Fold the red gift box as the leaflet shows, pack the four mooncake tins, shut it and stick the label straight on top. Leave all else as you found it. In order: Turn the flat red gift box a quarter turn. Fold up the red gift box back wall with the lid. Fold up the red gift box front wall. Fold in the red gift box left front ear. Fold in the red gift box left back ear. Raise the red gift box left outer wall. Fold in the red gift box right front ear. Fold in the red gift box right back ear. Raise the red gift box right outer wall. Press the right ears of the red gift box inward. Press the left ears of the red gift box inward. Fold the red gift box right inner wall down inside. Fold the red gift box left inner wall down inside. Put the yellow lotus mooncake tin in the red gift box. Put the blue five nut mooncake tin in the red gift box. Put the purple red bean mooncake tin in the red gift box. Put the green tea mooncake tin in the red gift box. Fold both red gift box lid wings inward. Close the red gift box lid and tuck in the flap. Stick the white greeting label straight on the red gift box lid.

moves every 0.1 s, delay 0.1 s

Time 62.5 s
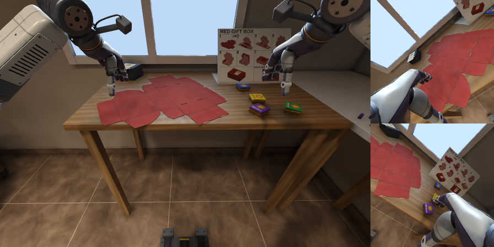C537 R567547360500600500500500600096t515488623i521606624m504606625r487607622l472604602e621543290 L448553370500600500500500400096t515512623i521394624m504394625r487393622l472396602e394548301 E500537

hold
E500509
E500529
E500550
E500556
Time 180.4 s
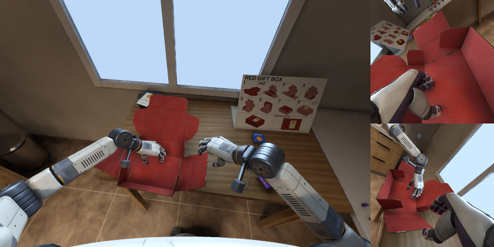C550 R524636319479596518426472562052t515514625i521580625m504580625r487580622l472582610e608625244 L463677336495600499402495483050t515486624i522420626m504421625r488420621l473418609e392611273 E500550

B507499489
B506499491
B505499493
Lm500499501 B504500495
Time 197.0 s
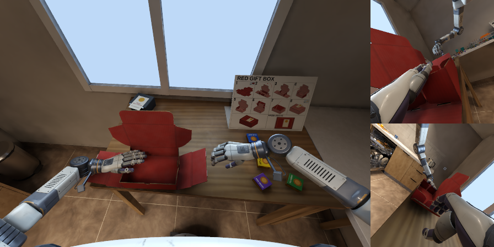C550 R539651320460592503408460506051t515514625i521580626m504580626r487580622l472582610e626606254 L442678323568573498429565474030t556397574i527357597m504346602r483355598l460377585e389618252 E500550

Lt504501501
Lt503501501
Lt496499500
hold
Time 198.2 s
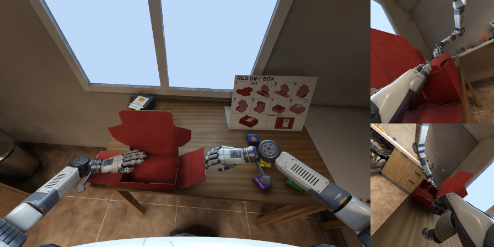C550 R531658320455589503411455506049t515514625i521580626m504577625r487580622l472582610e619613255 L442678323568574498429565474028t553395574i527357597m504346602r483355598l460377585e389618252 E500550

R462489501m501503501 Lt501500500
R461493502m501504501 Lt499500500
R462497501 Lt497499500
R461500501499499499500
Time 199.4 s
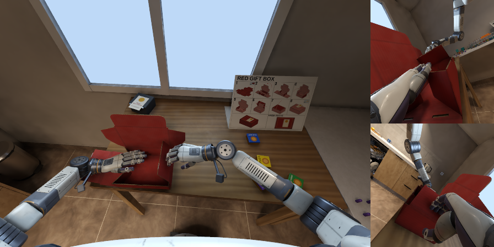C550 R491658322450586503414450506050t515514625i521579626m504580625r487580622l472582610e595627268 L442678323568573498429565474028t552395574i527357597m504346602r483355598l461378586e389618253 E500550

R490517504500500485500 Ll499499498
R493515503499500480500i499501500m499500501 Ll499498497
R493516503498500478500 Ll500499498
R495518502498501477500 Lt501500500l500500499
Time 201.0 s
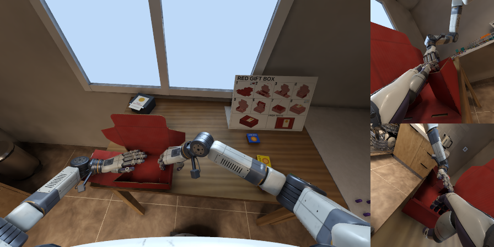C550 R486667323492600501401492507047t515518625i521580625m504580626r487578622l472579610e585623282 L442678323568573498429565474028t550395574i527357597m504346602r483355598l460376584e390618252 E500550

R498507500t500504500l500496500 Ll500502502
R498507501499501498500t500504500
R498507501500501498500t500504500m500500501l500496500
R499507501500501497500t500504500l500496500 Ll500501502
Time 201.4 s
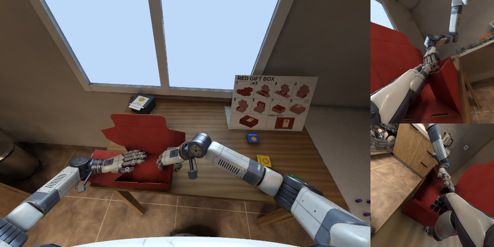C550 R485669323493600500401493507044t515522625i521581625m504580625r487579622l472575610e583624283 L442678323568573498429565474028t551395574i527357597m504346602r483355598l460378586e390618252 E500550

R500506501499500497500t500504500l500496500
R500506501499500497500t499504500m500499500l501495500 Ll500501501
R500506501499500497500t499504500l501495500 Ll500501500
R501507500500500497500t500504500l501500500
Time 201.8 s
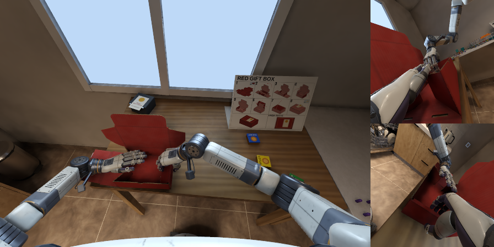C550 R484671323497600500400497508039t515527625i521581625m504581626r487579622l472571610e581624284 L442678323568573498429565474028t550395574i527357597m504346602r483355598l460378586e390618252 E500550

R501507500500500497500t500504500l500501500 Ll499500500
R502507500t500504500
R501505501t500500499i500499500l500504500 Ll500500501
R501505501t501512496i500493500m500495499r500498500l500505500 Ll500501502
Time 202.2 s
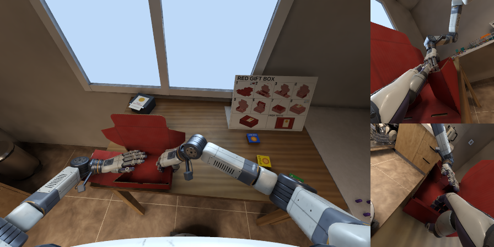C550 R485673323499600500400499508036t515530625i521581625m504580626r487579622l473572610e580624284 L442678323568573497429565474028t550395574i527357597m504346602r483355598l460377585e390618252 E500550

R501505500t502523491i500486498m500492498r500496499
Rt503529488i500483498m500490498r500495499 Ll500501502
Rr500496499 Lt502501500l500501501
Ri499487497m500491498r500496500 Lt503501500
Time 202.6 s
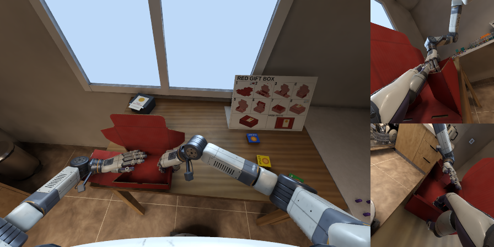C550 R485674323500600500400500508024t515537622i521575625m504576625r487576621l473576610e580624283 L442678323568573498429565474028t550395574i527357597m504346602r483355598l460376585e389618252 E500550

Ri499486497 Lt504501500l500502502
Rt503524490
Ri500488498r501496500
hold
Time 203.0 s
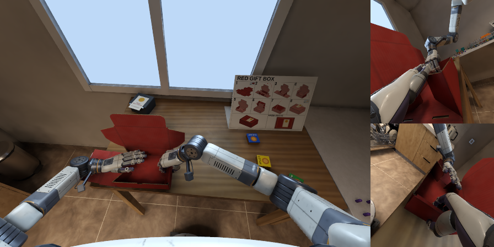C550 R485674323500600500400500508022t515537622i521573625m504574624r487574621l473577610e580624283 L442678323568573498429565474029t554396574i527357597m504346602r483355598l461378587e389618252 E500550

Lt501500500l499500499
hold
L499500499l499500498
Rr500496499 L498492499t501501500l499500498
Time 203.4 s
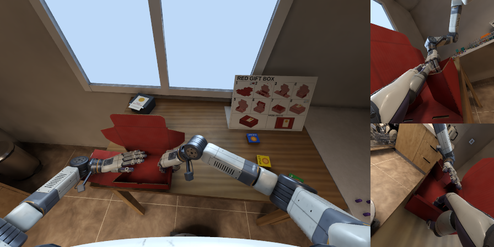C550 R485674323500600500400500508021t515537623i521573625m504574624r488574622l473577610e580624283 L442677323568573499429565474029t556396574i527357597m504346602r483355598l460378587e389618252 E500550

L494481498l499499497
L490471497t500500501e481483492
R505500500t502523490i500486497m501491498r500496499 L482468496501500502500l500498497
R516500500 L475469495504501506500t499499500
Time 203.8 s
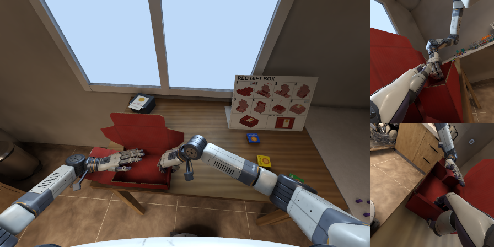C550 R485674323500600500400500507019t516540622i521573625m504574624r488573621l473577610e580624283 L440671322568573497429565473030t556397574i527357597m504346602r483355598l460379588e386615250 E500550

R526500500 L469475497507501511500
R531500500500499499500i499485496m500492498r500496499 L466481498509500514500
R531500499 L462485499509500516500t501500500
R530500499 L457485500507500517500e477462492
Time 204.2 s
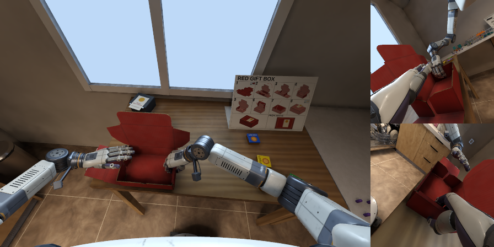C550 R493674323500600500400500507012t516544621i521571625m504571624r488571621l473577610e587623281 L429662321558581503421557478029t556396574i527357597m504346602r483355598l460380589e376604245 E500550

R529500499499499500500 L451484501503500517500t499500500
R529500500t501517493i500487497m500493499r500497500 L450484502499499516500t497499500
R523500500500499500500 L450484502497499515500
R513500500 L450483502497498515500t496499500
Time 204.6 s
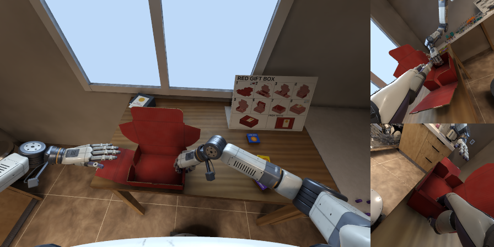C550 R505674322500600500400500506009t516545621i521569624m504569624r487569620l473577610e596621278 L411656321539592508410540481029t556396574i527357597m504346602r483355598l460380589e368590243 E500550

R504500500t501517492i500487496m500493498r500496499 L460486502498499512500t501500500
Ri499487496m500493498 L477492501
L493499500499500502500
Rr500498500
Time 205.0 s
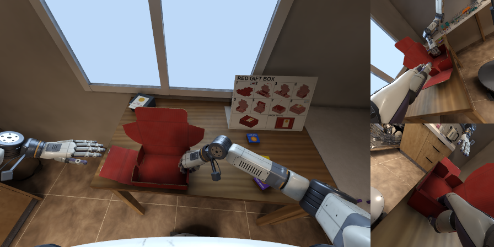C550 R508674322500600500400500505004t516547621i521566624m504567624r487567620l473577610e598620277 L395651322524597505406525478029t555396574i527357597m504346602r483355598l460380589e365581243 E500550

Ri500488496m501494498
hold
Rt500516493 L500500500
L500499500
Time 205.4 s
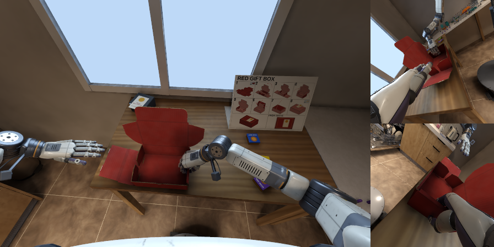C550 R508674322500600500400500505004t516547621i521566624m504566624r487567621l473577610e598620277 L395651321524597505406524478029t555396574i527357597m504346602r483355598l460380589e365581243 E500550

R500500499 L501499499
hold
Ri500487496m500493498r501497499
hold
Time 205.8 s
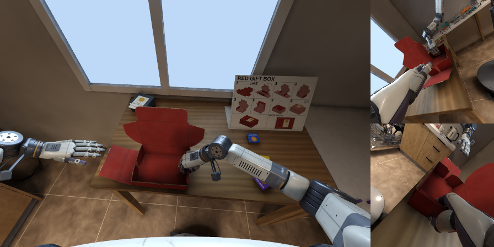C550 R508674322500600500400500505004t516547621i521566624m504567624r487567621l473577610e598620277 L395651321524597505405525478029t555396574i527357597m504346602r483355598l460380589e365581243 E500550

hold
Lt502501500i500501501
Lt517516509i498508509m500506505r500502501
Lt522544528i497517516m500516514r501508508l501498498
Lt505573543i495532523m500529519r503518514l505505505
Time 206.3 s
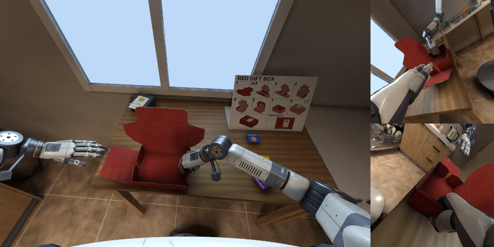C550 R508674322500600500400500505004t516547622i521566624m504566624r488566620l473577610e598620277 L395651321524597505406525478032t564403579i526361602m504350605r483357599l460380589e365581243 E500550

Lt464591543i496525517m499535516r504530520l508509509
Lt440579525m499530510r503522513l509512511
Lt450548508i499510505m500519505r502516507
Lt474523497m500509502r501511504
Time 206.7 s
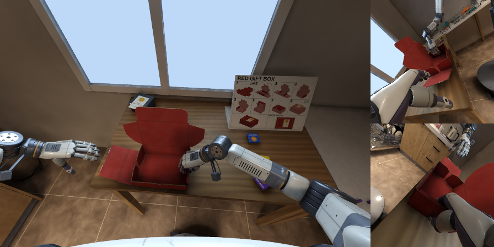C550 R508674322500600500400500505004t516547622i521566624m504566624r488566620l473577610e599620277 L395651321524597505406525478096t525504626i521389622m504390624r487385618l470390598e365581243 E500550

Lt490508497r501508503l502505504
Lt496499500i500504501m500504500r501508502l502506504
Rt500515493r500497499 L499510505501504497500t498484501i500512501m500512500r500514501l502512507
L497523512501510492500i500513501m500512500r500513500
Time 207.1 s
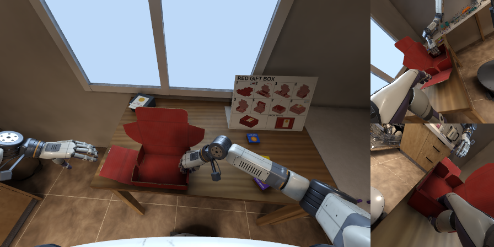C550 R508674322500600500400500505004t516547622i521566624m504566624r488566620l473577610e598620277 L395651321524597505405525478096t515510624i521396625m504395625r488395621l472396602e365581243 E500550

L498534517501515488500t500487500i500513500m500512500r500512500l500508504
L498536520501516487500t500491499i500512500m500512500r500512500l500510503
R500500501 L509529516501514489500t499496500i500512500m500512500r500513500l500511502
L523519510501511492500t500494500i500506500m500511500
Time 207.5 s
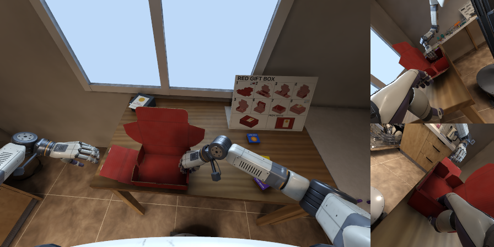C550 R508674322500600500400500505004t516547622i521566624m504566624r488566620l473577610e599620277 L395663327539592501408539496065t515492624i521413625m504411625r488412622l472409608e375598256 E500550

L531501504501507496500t500495500i500505500m500505500l500506500e508506508
L530483499t500496500m500503500e493496491
L529471497e485489482
L531470496t500492500i500506500m500502500
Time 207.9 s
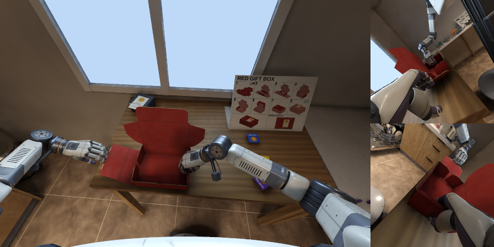C550 R508675322500600500400500505004t516546622i521565624m504566624r488566620l473577610e598620277 L405662329544590498410544504051t515487624i521420625m504421625r488419621l472417609e379602262 E500550

L535477497t500499500i501500500m500498501
Rr500497499 L538486497i500499500m500496501
L540493497m500494502
L540496497m500495501
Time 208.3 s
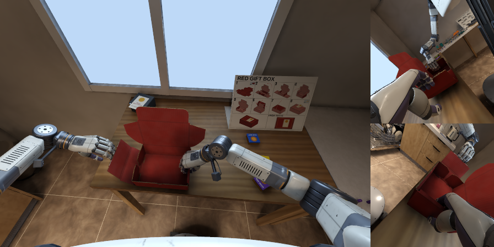C550 R508674322500600500400500505004t516546622i521565624m504565624r488565620l473577610e599620277 L418653328545590499411545504049t515485624i521421625m504421625r488420621l472418609e375599257 E500550

L539498497m500498501
L539500497
L539503497500500499500m500501500e505507501
L538505497500500498500m500501500
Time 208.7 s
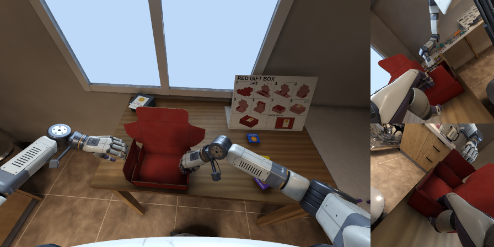C550 R508674322500600500400500505004t516546622i521565624m504565624r488565620l473577610e599620277 L433652327544590498411544504051t515486624i521421625m504418626r488420621l472418609e376601255 E500550

L535510497500500496500m500502500
L532516498500500494500
L526520500
L519522502500500499500i500498500
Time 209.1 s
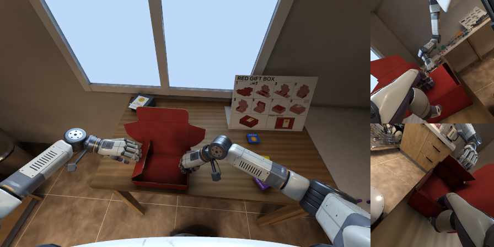C550 R508675322501600500400501505004t516546622i521565624m504565624r488565620l473577610e598620277 L446656326550587498413550504049t515486624i521422625m504421626r488420621l472418609e380606256 E500550

Rr500497499 L513519503500499506500m500499500
L509516502500499514500
L507512501501500520500
Rr501496499 L506510500501500522500m500499500
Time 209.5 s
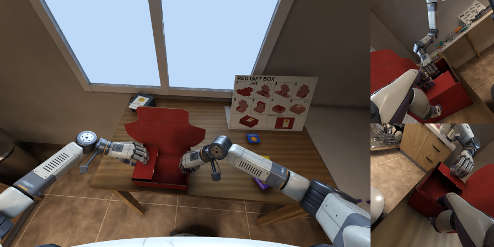C550 R508675322500600500400500505004t516546622i521565624m504565624r487565620l473577610e598620277 L451663326540591498409540503050t515486624i521420625m504420625r488420621l472418609e383610258 E500550

L505510500501500522500
L505510500501500522500
L503508500501500517500
hold
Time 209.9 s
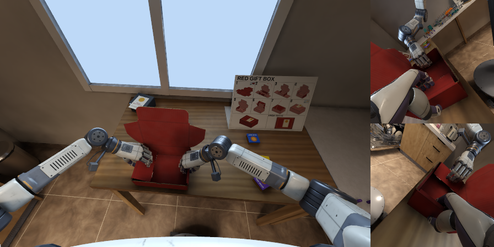C550 R508674322500600500400500505004t516546622i521565624m504565624r488565620l473577610e598620277 L452667327513599500401513504051t515486624i521420625m504419625r488420621l472418609e382607262 E500550

L500502500500500503500m500501501
Lm500502501
hold
L499502501t500495500i500505500m500501500r500505500l500506500
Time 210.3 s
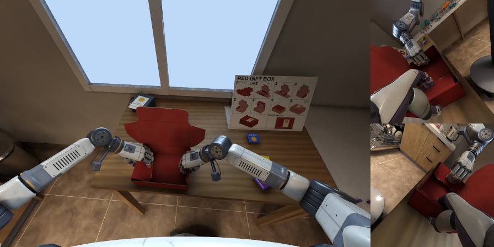C550 R508674322500600500400500505004t516546622i521565624m504565624r488565620l473577610e598620277 L452667326508600500400508504051t515486624i521420625m504419626r488420621l472418609e383606264 E500550

L499504501500500501500m500499500
L498506501r500505500l500506500
L497506501500501502500t500496500i500499500r500505500l500506500
L497507501500501502500t500496500r500505500l500506500
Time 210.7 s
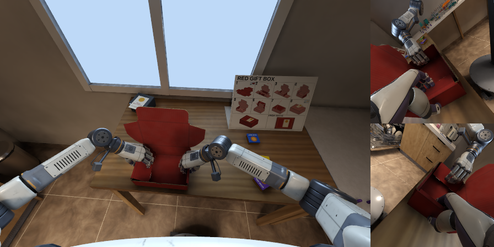C550 R508674322500600500400500505004t516546622i521565624m504565624r488565620l473577610e598620277 L452668327507600500400507504045t515481624i521423625m504419626r488424621l472424609e383606264 E500550

L498507502500501503500r500499500l500506500
Rr500495498 L497507501t500496500l501505500
L497506501500500503500t500496500r500498500l501505500
L496506500t500496500l500505500
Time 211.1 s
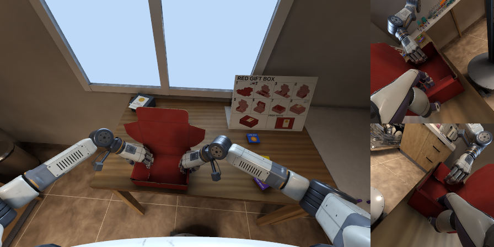C550 R508674322500600500400500505004t516546622i521565624m504565624r488564620l473577610e598620277 L451670327504600500400504505042t515477624i521421625m504418626r488424621l472431609e384607264 E500550

L496507501500500502500t500496500l500499500
L495507501500500502500t500496500l500499500
L495507501t500496500
L496506500499500502500t500496500
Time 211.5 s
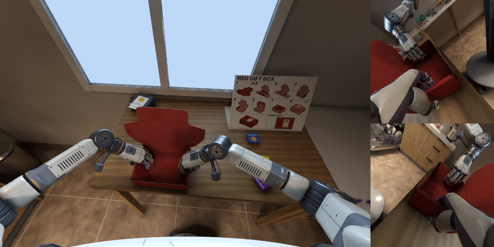C550 R508674322500600500400500505004t516546622i521565624m504565624r488564620l473577610e598620277 L450672327501600501400501505037t515473624i521421625m504418626r488424621l473431609e384607265 E500550

L496505500t500496500
L496504500l500501500
L496503500t500497500
Lt500497500l500501500
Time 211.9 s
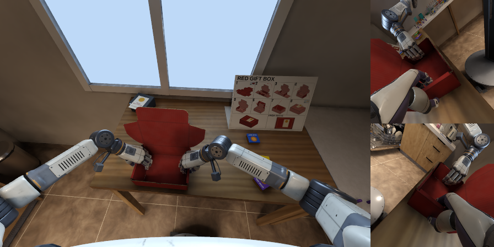C550 R508674322500600500400500505004t516546622i521565624m504565624r488564620l473577610e598620277 L449674327500600500400500506033t515468624i521421625m504418626r488424621l473430609e384607265 E500550

Lt500497500l500501500
Lt499497500
Lt499497500l500501500
Lt500497500
Lt500496500
R500501500500501501500 L497502500500500499500t501494498i500504500m500503500l500494500
R501501499500502502500 L495503500500500498500t502482493i500510499m500506499r500502500
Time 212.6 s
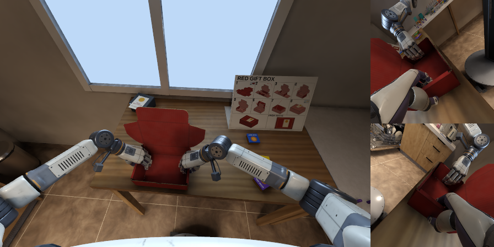C550 R508674322500600500400500505004t516546622i521565624m504565624r488564620l473577610e598620277 L448674327500600500400500506029t515464625i521421625m504418626r488424621l473429609e384607265 E500550

R501501499500502503500 L494503501499500497500t503472486i500516497m500509498r500504499
R501501499500502503500 L495502501499500497500t503475487i500516497m500508498r500505499l500499500
R501502499500502503500 L494502501500501497500t503477488i499518496m500508498r500506499l500502500
R501502499500503503500 L494502501500501498500t503479489
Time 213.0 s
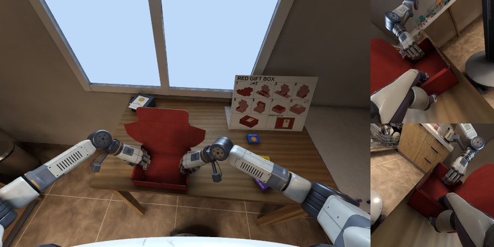C550 R508675322497600500400497508004t516546622i521565624m504565624r488565620l473577610e600620275 L447675328504600500400504506016t516456622i521425625m504423625r488424621l473423609e384608264 E500550

R501503499500503502500 L494502501500501498500t503481491r500506499
R501503499500503502500 L494502501500500498500i500516497m500506499r500506499l500502500
R501503499 Lt502484492
Li500516497m500506499r501506500
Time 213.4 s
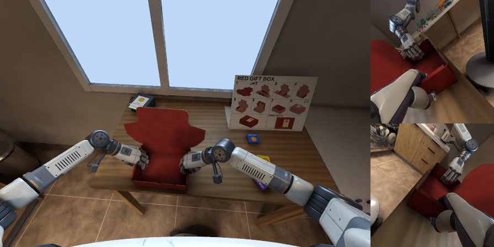C550 R508675322494600500401494510004t515546622i521565624m504566624r488566620l473577610e600620274 L445675328507600500401507508009t516451620i521427624m504426624r487426621l473425609e384608263 E500550

Lt502485493m500505499l500502500
Lr501505499l500502500
Li499514496m500504499r500506499l500502500
Lt502485493i499514496m500504499l500502500
